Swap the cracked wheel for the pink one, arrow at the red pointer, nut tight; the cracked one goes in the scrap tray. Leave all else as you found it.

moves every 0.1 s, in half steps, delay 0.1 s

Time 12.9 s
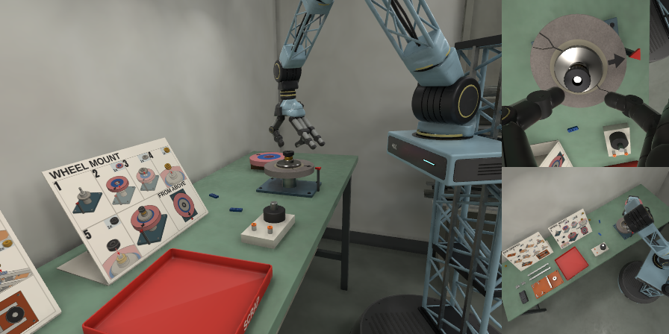C516 R535564546500600499574500432054t500459665i530623658m500536663r470623658e570427459

R499514504t500502495
R498526508t500501501i500501499m500497499r500501499
R499536512t500502502i500498502m500492497r500498502
R500538510t500500499i500501499m500501500r500501499
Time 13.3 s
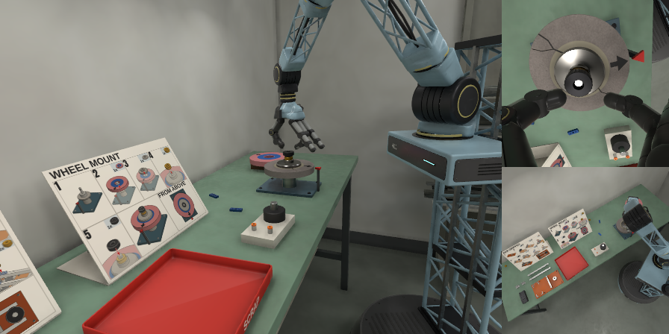C516 R535568547500600499574500432049t500462661i530623659m500535661r470623659e568429460

R500536510i500502498r500502498
R498530508502498500500m500504501
R499518506i500503497r500503497
R500506500
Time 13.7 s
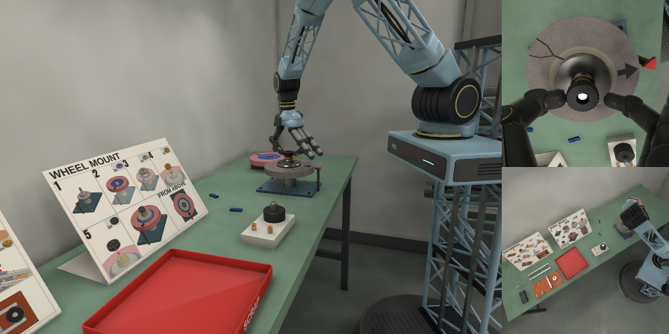C516 R535574549500600500574500433049t500462659i530622659m500535661r470622659e563432463

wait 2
Rt500502499i500503497m500498499r500503497
R500500500500498500500t500506499m500495499
R500500500500496500500t500509499m500492499
Rt500499500i500503497m500490500r500503497
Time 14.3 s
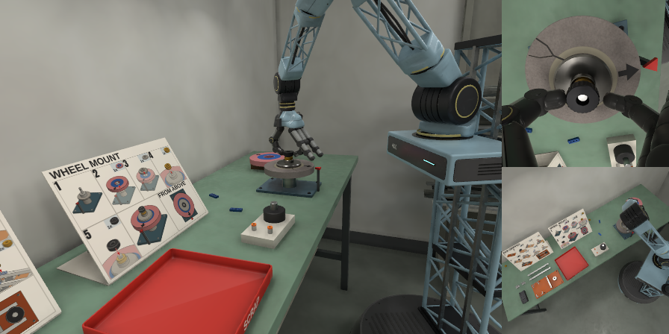C516 R535575549500600500574500433047t500463659i530622660m500533661r470622660e563433464

R502500500500496500500t500498500m500496500
R502500498500492500500t500502498i500502498m500495497r500502498
R502498500500476500500t500511496i500499501m500487492r500499501
R500498502500454500500t500518493i500495504m500478487r500495504
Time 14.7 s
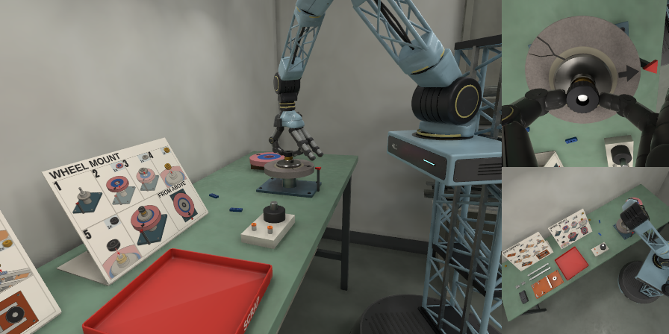C516 R535575549500600500577500436040t500463659i530621660m500527660r470621660e563432464

R502498502498428500500i500493506r500493506
R502498500498408500500t500519492i500492506m500475488r500492506
R502496500500398502500i500493505r500493505
R500496502500396502500i500495504r500495504
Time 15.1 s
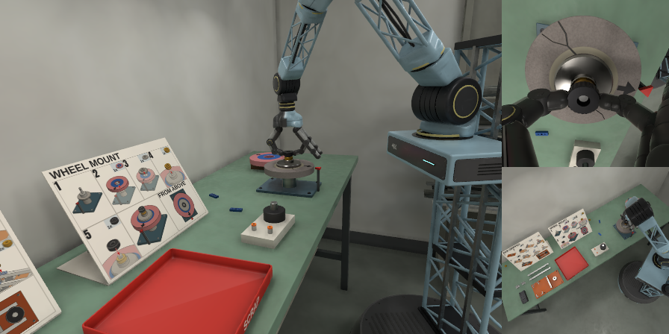C516 R535575550500600500597499477036t500467658i530614666m500526659r470614666e567427471

R500498502500396500500
R500498502500394500500
R498498502498394502500
R498498500498394502500i500499500r500499500
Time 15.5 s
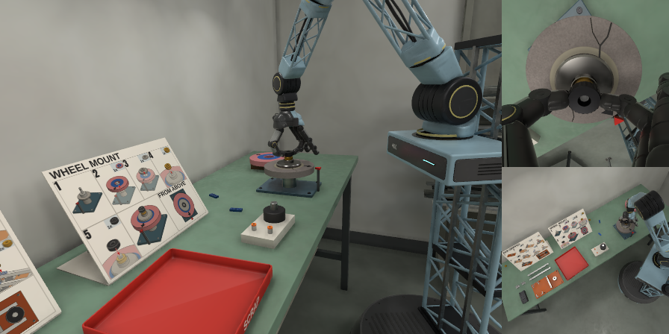C516 R535575550500600501587499550036t500468658i530608670m500527659r470608670e574421481

R496498499498392502500
R496498499500392500500i500497501r500497501
R496498499500394500500t500516492i500494503m500473487r500494503
R495498497498396502500i500493504r500493504
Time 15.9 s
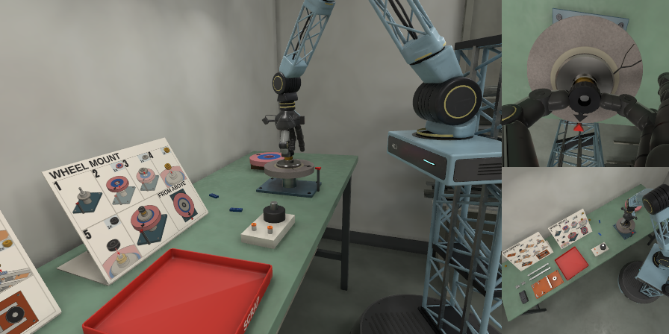C516 R535575551500600500528500596035t500468658i530607670m500527659r470607670e580418490

R495498497498396502500i500492504r500492504e521492534
R495498497498396500500
R495498495498398500500
R495498495498398500500i500496502r500496502
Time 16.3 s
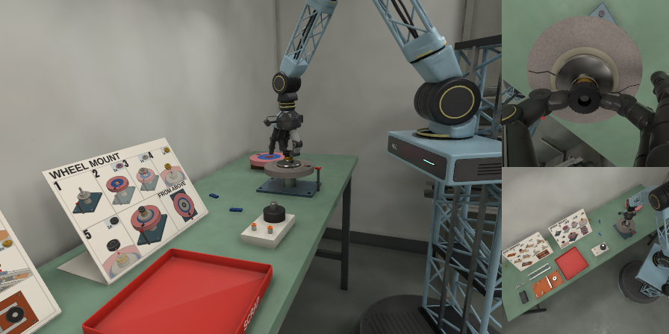C516 R534575551500600501455499589036t500468658i530598675m500527659r470598675e585416497

R495498493498398500500
R496498491498398500500
R498498491498398500500
R498498491498398500500
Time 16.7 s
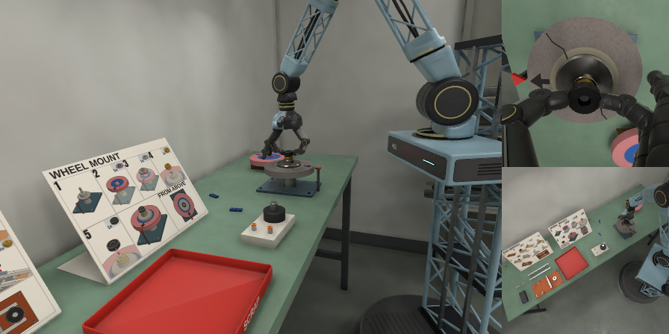C516 R534574551499600500407499537035t500468658i530595676m500527659r470595676e589414505

R498498489500396498500
R500498490500396498500
R502498490498398498500
R502500490498398498500
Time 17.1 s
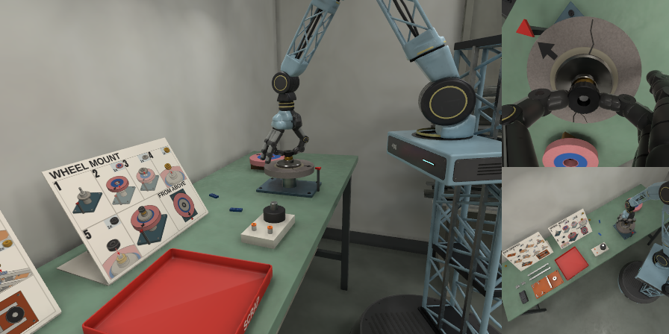C516 R533574551499600500406500465035t500467658i530594677m500526659r470594677e593414511

R504500491500398500500
R504498491500398500500
R506498493498398500500
R506500493498398500500
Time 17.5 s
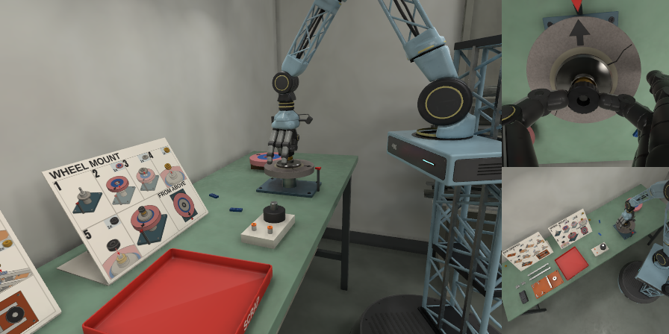C516 R533574550499600500454500411035t500467658i530594677m500526659r470594677e597414517

R505500495500398500500
R505498495500398500500
R505498497500398500500
R504498499500398500500
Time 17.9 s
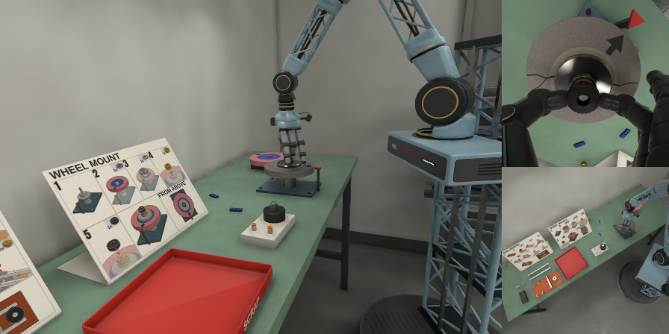C516 R534574549500600500525500403035t500467658i530594677m500526659r470594677e600414523

R504498499500398500500
R504498501498398500500e518504529
R504500501498404500500
R502500500500428500500e527510545
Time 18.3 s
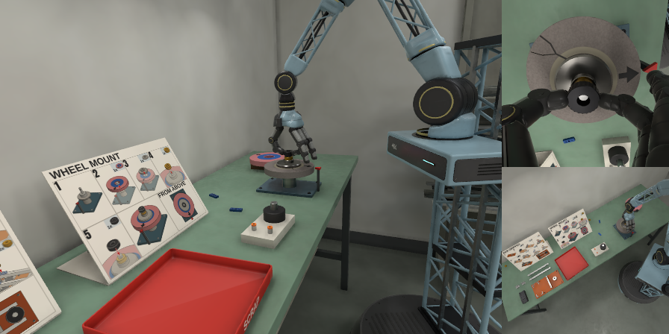C516 R534574549500600500583500445036t500467658i530594677m500526659r470594677e604415530

R502498500500454502500e536516559
R500500500500468502500e538520568
R500498500500476500500e530520558
hold
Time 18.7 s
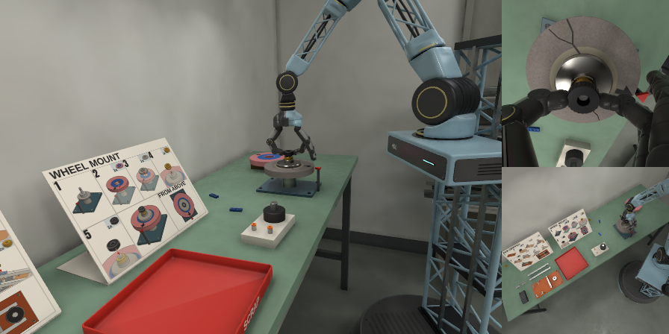C516 R535574550500600500598500483035t500467658i530594677m500526659r470594677e610418540

hold
R500498500500500502500
hold
hold
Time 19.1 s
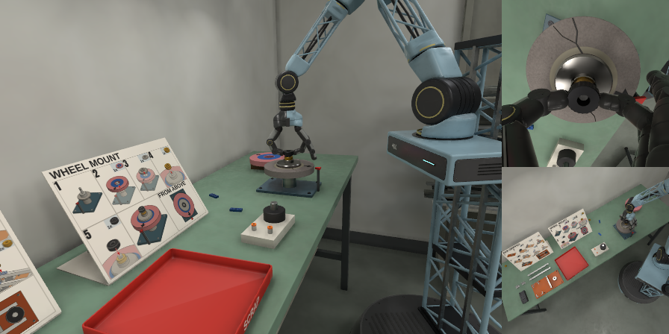C516 R535574550500600500599500488036t500467658i530594677m500526659r470594677e612420544

R500498500500502500500t500510496m500485494
Rt500501500m500498500e506504510
R500498500500504500500t500499500m500500501
R500500500500508500500m500500499
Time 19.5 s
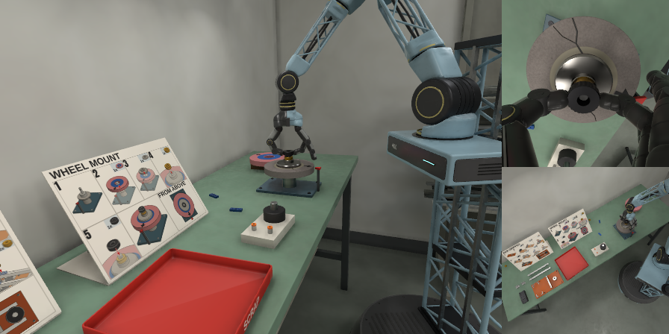C516 R535574550500600500599500487037t500466658i530594677m500527660r470594677e613420545

R498500500500524500500t500499499m500500499
R498500500500546500500m500500499
R500500500500574500500t500496500m500503500
R499500496500592500500t500492506i500515492m500509503r500515492
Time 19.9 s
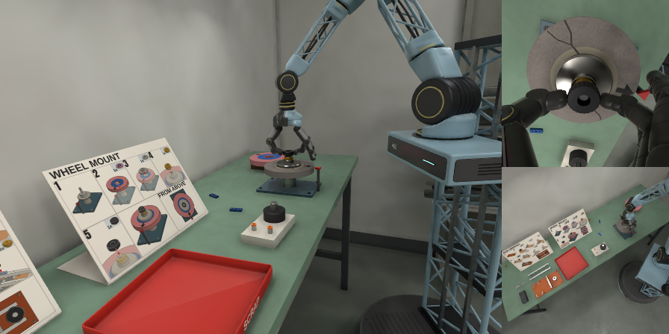C516 R535574550500600500596500470041t500465658i530594677m500529660r470594677e612419544

R498500498500602500500t500491508i500520488m500513507r500520488
R500500500502602500500t500495507i500521487m500509506r500521487
R500498500502602498500t500500502i500516489m500503503r500516489
R498498498500602498500t500504498i500512491r500512491
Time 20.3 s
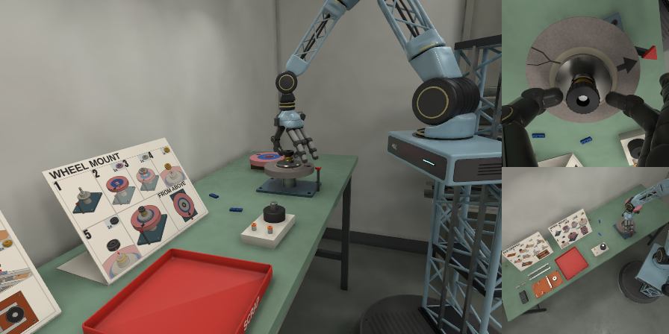C516 R534574550500600500555500416060t500456665i530612667m500540666r470612667e608417536

R498500500500604500500
R498500502502602500500t500502498i500504496m500499500r500504496
R500500500502602498500t500500499
R498498498500602498500
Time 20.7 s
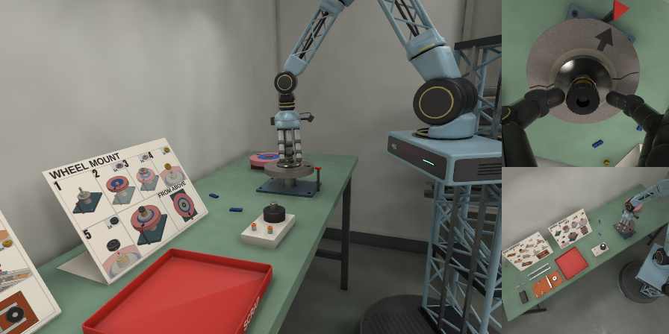C516 R534574549500600500484500401056t500460664i530623658m500539666r470623658e603415528

R498500500500602500500
R500500502502602500500
R500500502502602498500
R500498502500602498500
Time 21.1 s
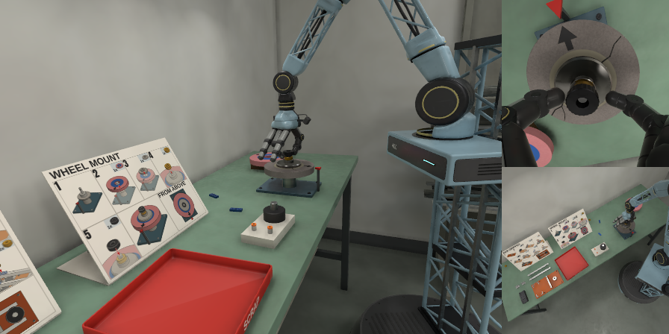C516 R534574549500600500422500437056t500459664i530624657m500539666r470624657e599414521

R500498502500602500500
R500500500502602500500
R500500500502602500500
R500500500500602498500
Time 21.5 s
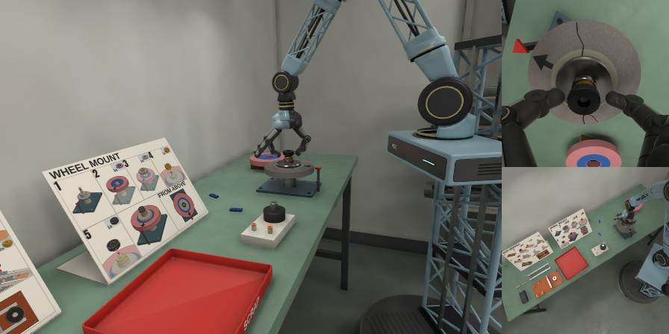C516 R534574550500600500400500506056t500459664i530624657m500539666r470624657e596414515

R502500502500602500500
R502500500502602500500
R502500500502602498500
R502500500500602498500
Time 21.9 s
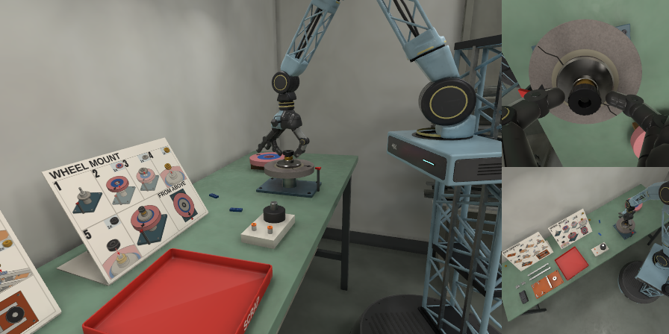C516 R534574550500600500430500571056t500459664i530624657m500539666r470624657e592414509

R500500500500602500500
R502500500502602500500
R502498498502602498500
R502500498500602498500
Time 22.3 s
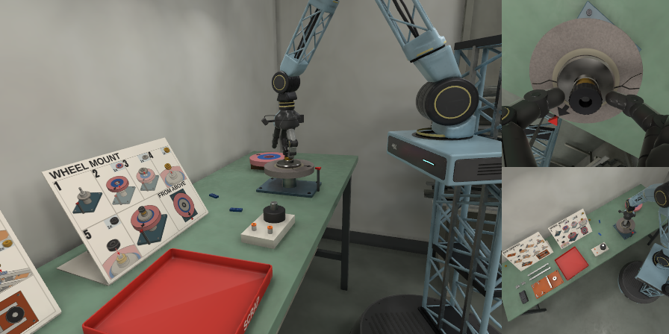C516 R534574550500600500496500600056t500459664i530624657m500539666r470624657e588414503

R500500500500602500500
R502500500502602500500
R500500498502600498500
R500500498502600498500
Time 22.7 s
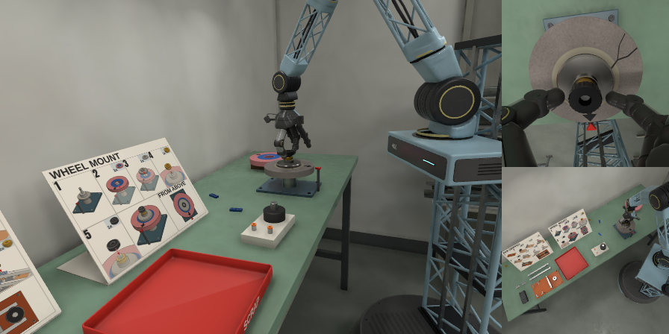C516 R535574550500600500564501577056t500459664i530624657m500539666r470624657e584416496

R500500498500602498500e479510466
R500500498500602500500
R500500500502602500500
R500500498502602498500
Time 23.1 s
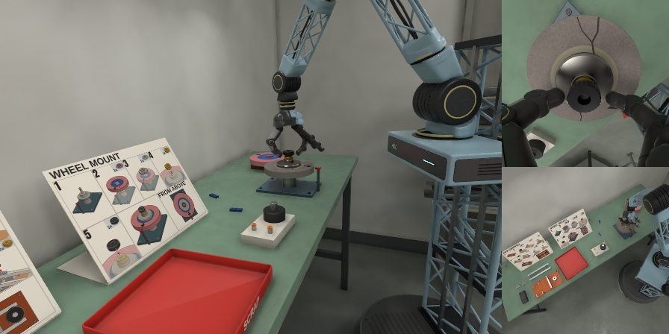C516 R535574550500600499599500514056t500459664i530624657m500539666r470624657e580418488

R500500498500602498500
R498500500500588500500
R498500500500568500500
R500500498500540500500
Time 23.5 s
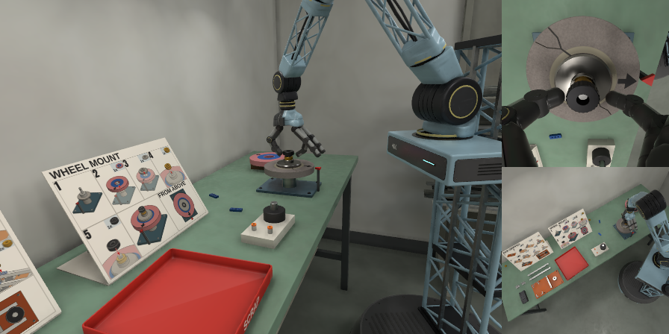C516 R535574550500600500585500447056t500459664i530624657m500539666r470624657e575421480

hold
hold
hold
Rt500501499m500499498
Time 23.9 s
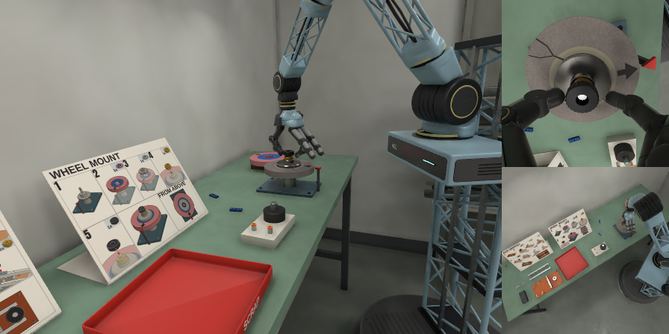C516 R535574549500600500574500432056t500459664i530624657m500539666r470624657e573423477

R500500500500496498500t500504494m500495494
Rt500508494m500492494
R498500500500496500500t500510496m500490496
R500500500t500503501m500489499
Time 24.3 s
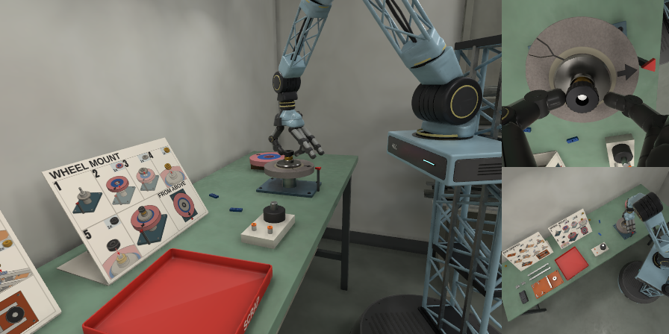C516 R535574549500600500575500434048t500463660i530624657m500534661r470624657e573423477

R502500500500494500500t500500503i500498502m500497499r500498502
R502498498500476500500t500506501i500495504m500491496r500495505
R500498500500452500500t500514497i500493506m500483491r500493506
R502500502500424502500t500517495i500492506m500481490r500492506
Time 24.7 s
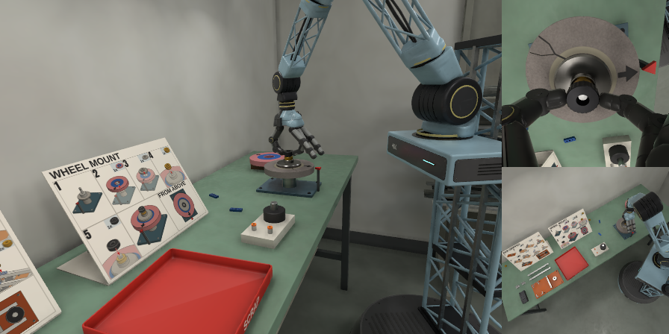C516 R535574549500600500580500440039t500464661i530623658m500527660r470623658e573422478

R502500502500404502500t500516493i500492506m500477488r500492506
R502498500500396500500t500520488i500492506m500474488r500492506
R500498502500396500500i500492505r500492505
R500498502498398500500i500492505r500492505
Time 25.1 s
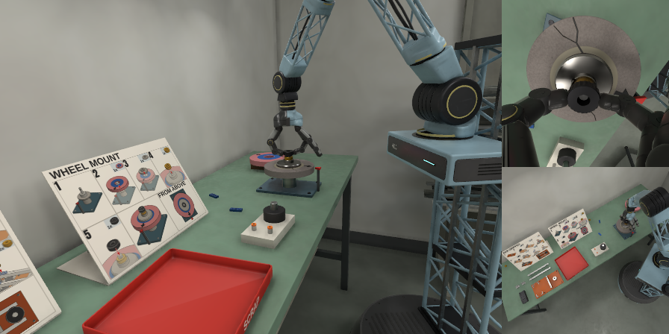C516 R535574550500600500600500497036t500467661i530613665m500526659r470614666e579419486

R500498502498398502500t500518490i500492505r500492505
R498498502498398502500i500492505m500475489r500492505
R498496502500398502500i500492505r500492505
R496498501500398502500t500517490i500491504m500476489r500494503
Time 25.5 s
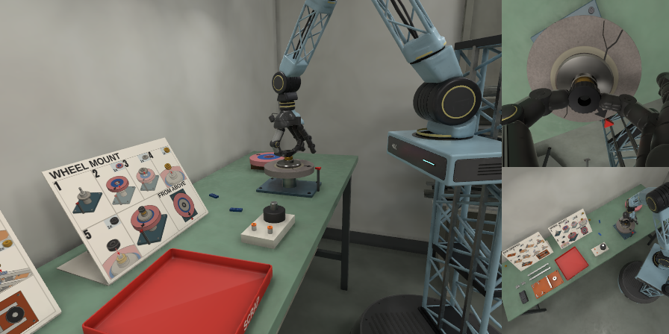C516 R535574550500600500576500565035t500468660i530604671m500527659r470604672e583416494

R496498499498398502500
R496498499498398502500t500516491i500495502m500476490r500498501
R494498499498396502500r500497501
R495496497498396500500
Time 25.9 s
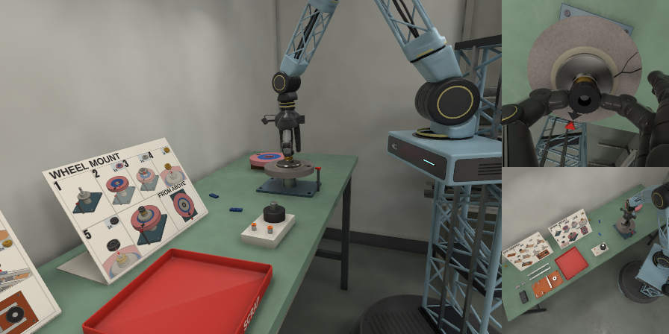C516 R535574551500600501513499599036t500468659i530595676m500527659r470598675e588415501

R495498497498398500500
R495498495496398499500
R495498495496398499500
R495498493498398500500
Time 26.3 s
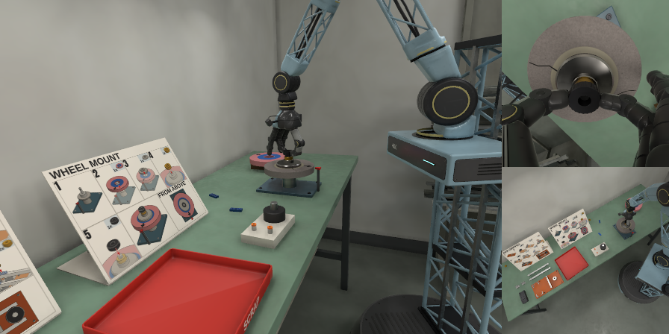C516 R534574551500600501443499582036t500468660i530594676m500527659r470595676e591414507

R496498491498398500500m500477491r500499500
R498498491498396500500
R498498491498396498500
R498498489498398498500
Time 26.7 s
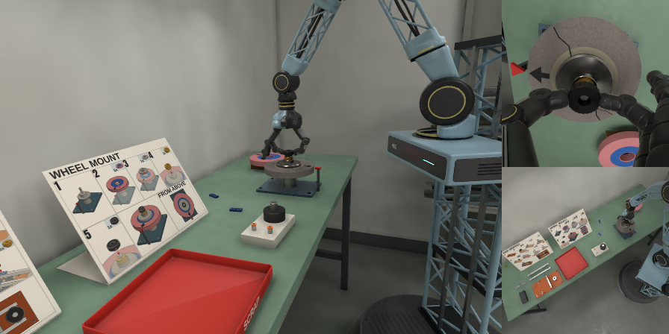C516 R534574551499600501403499523036t500468660i530594676m500527659r470594676e595413513

R500498490498398498500
R502498490498398498500
R502498490500398498500m500479492
R504498491500398498500
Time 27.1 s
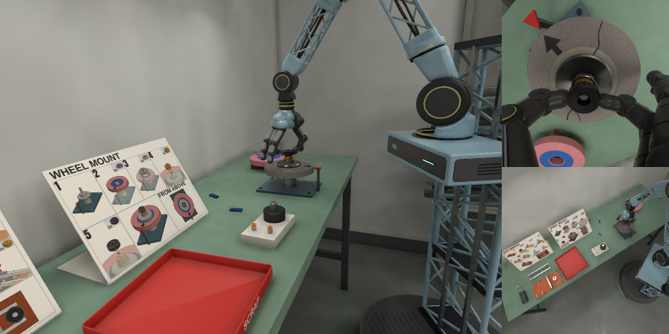C516 R533574550499600500413499452036t500467660i530594676m500526659r470594676e599414519

R504498491500398498500
R506498493500398498500t500517491m500480493e521504535
R506498493500398500500e523504536
R505498495500398500500m500481493e522506532
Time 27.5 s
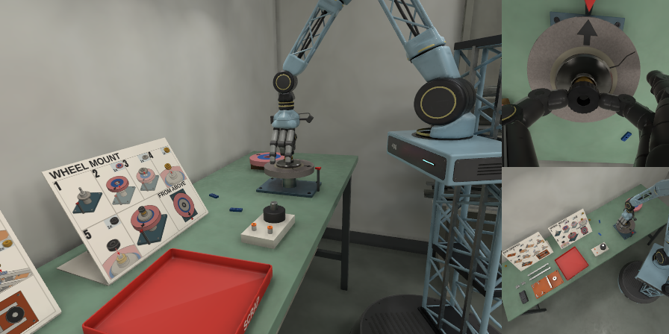C516 R533574550500600500467500405036t500467660i530594676m500526659r470594676e602414526

R505498495500398498500
R505498497500398498500t500516491
R505498497500398500500
R504498499500398502500
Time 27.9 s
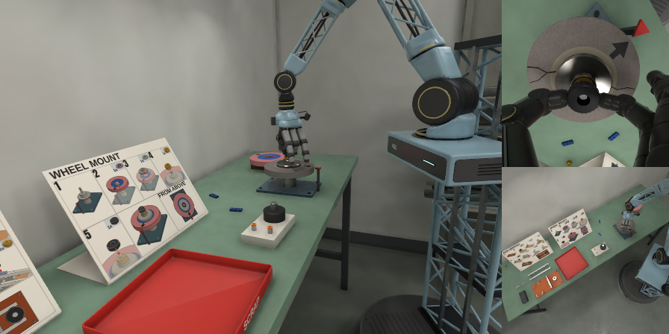C516 R534574549500600500539499408036t500467660i530594676m500526659r470594676e606416533

R504498501500396502500
R504498501500398502500
R502498500502414500500e528518549
R502498500502434502500e532524559
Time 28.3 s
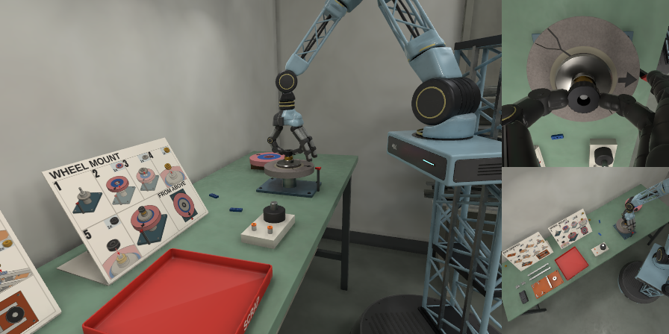C516 R535574549500600499591499458036t500467659i530594676m500526660r470594676e611419542

R500498502500464502500
R500498502500486502500
hold
hold
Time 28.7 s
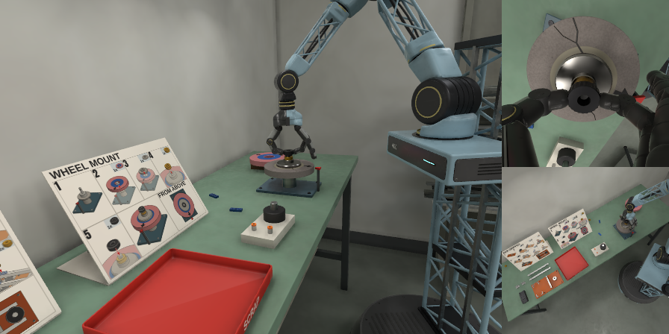C516 R535574550501600500599499489036t500467659i530594676m500526660r470594676e615422550

R500498500500504502500t500513493m500485495e507502506
Rt500505498m500494499e511506513
R500498500500504502500t500499500m500499500
R500498500500508502500m500500501e508504510
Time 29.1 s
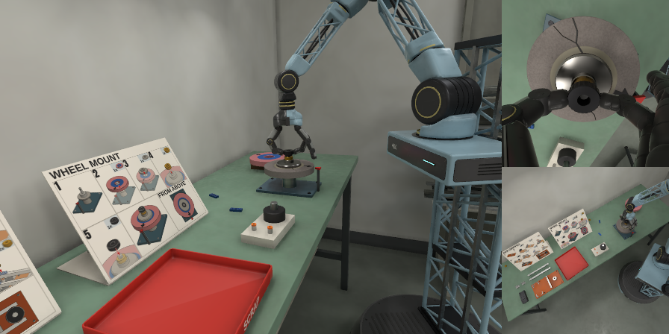C516 R535574550501600500599499487036t500467659i530594676m500527660r470594676e616423551

R500498500500526502500t500499499m500501500e502498498
R500500500500548500500
R498500498502574500500t500498499i500502499m500502499r500502499
R498500498502592500500t500495500i500510495m500506499r500510495
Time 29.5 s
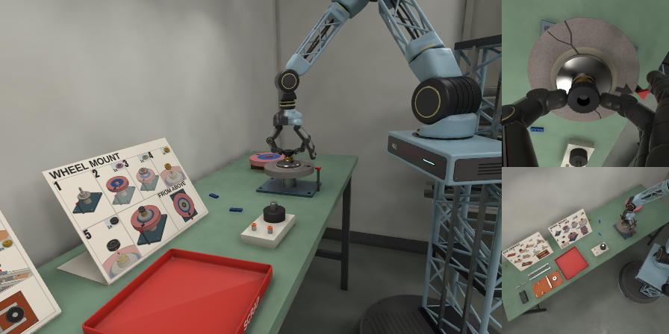C516 R535573550500600500595500470041t500465659i530594676m500529661r470594676e616422551

R500500498500602500500t500491506i500517491m500511505r500520489
R500500500500602500500t500494506i500517490m500509506
R498500500500602498500t500499503i500516489r500515490
R498498498502602498500i500513490m500501502r500512491
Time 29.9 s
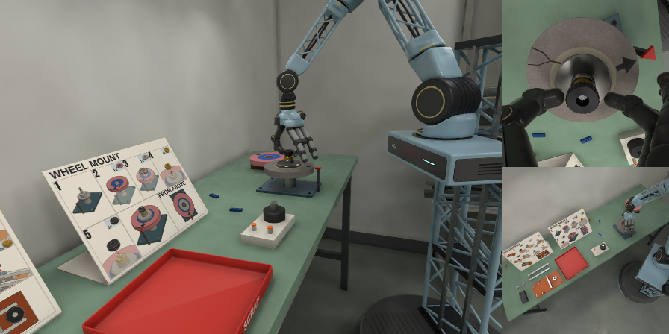C516 R534574549500600500555500416057t500458663i530609669m500538664r470610668e611418541

R498500500502602500500i500510493r500510492
R498500500502602500500
R500500500500602500500i500504497r500504497
R498498502500602500500t500499500
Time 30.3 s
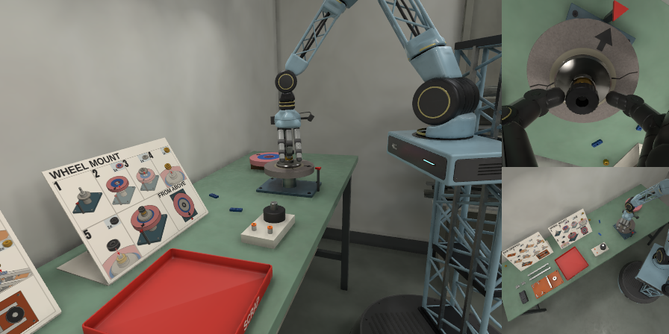C516 R534574549500600500484500401056t500460664i530623659m500539666r470622659e606416533

R500498500500602498500t500499500
R500500500500602498500
R498500500502602498500e484498472
R500500502502602500500
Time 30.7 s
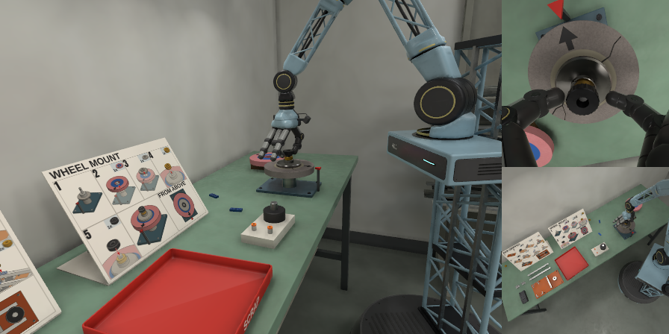C516 R534573549500600500422500437056t500459664i530624657m500539666r470625657e602414526

R500500502500602500500
R500500502500602500500
R500500500500602498500
R502500500502602498500
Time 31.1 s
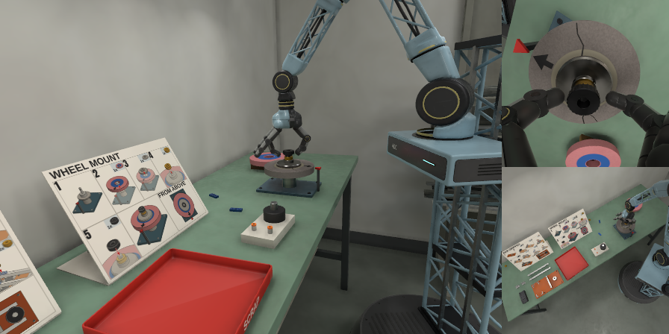C516 R534573550500600500400500506056t500459664i530624657m500539666r470625657e599414520

R502500500502602500500
R502500500502602500500
R502500500500602500500
R500500500500602500500
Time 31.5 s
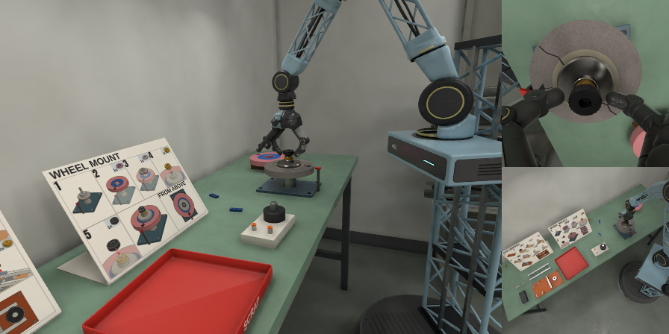C516 R534573550500600500430500571056t500459664i530624657m500539666r470625657e596414514

R502500500502602498500
R502498500502602498500
R502500500502602498500
R502500500500602500500
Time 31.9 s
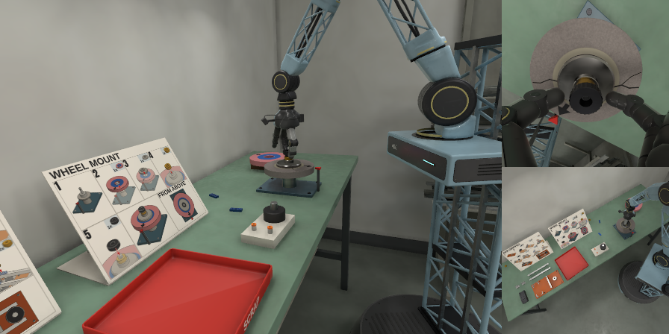C516 R534573550500600500496500600056t500459664i530624657m500539666r470625657e592414507

R500500498500602500500
R500498498502602500500
R500500498502602498500e484504472
R500500498502602498500
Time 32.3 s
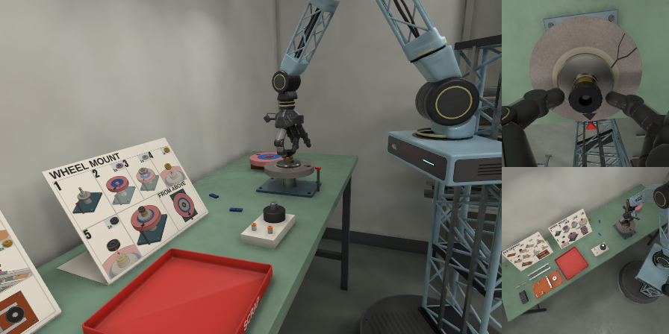C516 R535573550500600500564500577056t500459664i530624657m500539666r470625657e588414501

R500500500500602500500
R500500498500602500500
R500500498500602498500
R500500498502602498500
